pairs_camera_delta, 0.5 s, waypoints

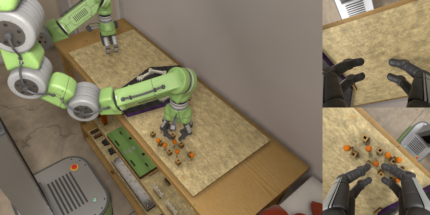R 54 94 1047, -2 69 72, -97 -18 14, 23, tips 18 -20 147, 18 19 146, -18 20 146, -18 -19 147. L -242 -277 1356, -2 69 73, -34 -69 64, 50, tips 19 33 132, 18 -33 132, -18 -33 132, -18 33 132. Base. Camera 893, 2 -69 -72

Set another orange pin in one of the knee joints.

R: position x=+0 y=+7 z=+8 rotation rx=-0.2 ry=+0.3 rz=-0.4 grip=-1 thumb thumb_x=+0 thumb_y=+0 thumb_z=+0 index index_x=+0 index_y=+0 index_z=+0 middle middle_x=+0 middle_y=+0 middle_z=+0 ring ring_x=+0 ring_y=+0 ring_z=+0 | L: position x=+0 y=+0 z=+0 grip=+1 thumb thumb_x=+0 thumb_y=+0 thumb_z=+1 index index_x=+0 index_y=+0 index_z=+0 ring ring_x=+0 ring_y=+0 ring_z=+0 | base forward=+0 left=+0 turn_left=+0.0
